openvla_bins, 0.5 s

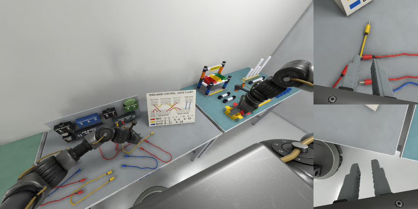R 441 45 610, -19 56 80, 64 -55 54, 20. L -117 224 745, 40 28 87, 72 49 -49, 20. Base. Head -21 46. Camera 811, 0 -70 -72

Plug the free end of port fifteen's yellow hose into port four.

128 128 128 128 128 128 47 169 121 188 135 142 135 45 128 128 128 128 128
